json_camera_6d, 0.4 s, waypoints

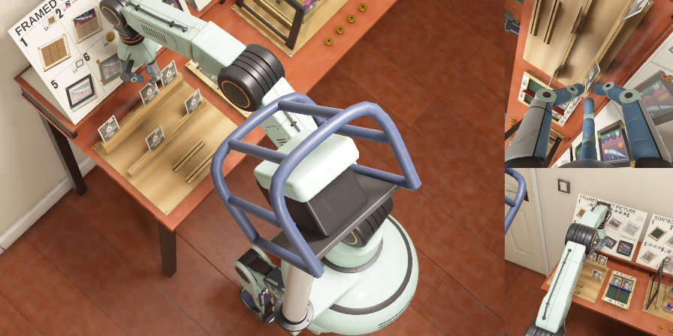R -257 -226 1685, 7 48 88, -75 -55 36, 18, tips 0 -17 146, 14 8 146, -14 8 146. Base. Camera 1675, 10 -34 -94
{"arm": {"position": [-0.257, -0.226, 1.685], "rotation": [-0.654, 0.686, -0.318, -0.753, -0.549, 0.363], "gripper": 0.018, "thumb": [0.000, -0.017, 0.146], "index": [0.014, 0.008, 0.146], "middle": [-0.014, 0.008, 0.146]}, "base": [0.000, 0.000, 0.000]}

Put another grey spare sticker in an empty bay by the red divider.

{"arm": {"position": [-0.265, -0.220, 1.684], "rotation": [-0.655, 0.684, -0.322, -0.753, -0.550, 0.362], "gripper": 0.018, "thumb": [0.000, -0.017, 0.146], "index": [0.015, 0.008, 0.146], "middle": [-0.014, 0.008, 0.146]}, "base": [0.000, 0.000, 0.000]}
